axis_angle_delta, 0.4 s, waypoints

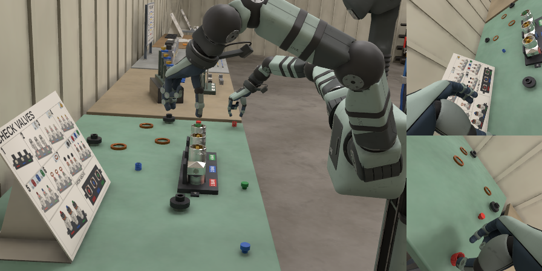R 430 -655 59, 0 0 -100, 98 20 0, 18, tips 12 18 105, 13 61 105, 5 37 62, -8 34 55. L 503 350 315, -1 0 -100, -82 57 1, 66, tips 13 0 105, 20 -79 106, 5 -78 106, -8 -34 55. Base. Camera 366 1293 547, 10 -95 -29, -99 -12 5

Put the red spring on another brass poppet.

right position: 1.1 -1.4 -4.3; rotation: 0.97 0.15 -0.18 0.2; gripper: 1.8; thumb: 0.0 0.0 0.0; index: 0.0 0.0 0.0; middle: 0.0 0.0 0.0; ring: 0.0 0.0 0.0
left position: 0.0 -0.4 0.1; rotation: 0.94 0.24 -0.26 0.2; gripper: 6.6; thumb: 0.0 0.0 0.0; index: 0.0 0.0 0.0; middle: 0.0 0.0 0.0; ring: 0.0 0.0 0.0
base: 0.0 0.0 0.0
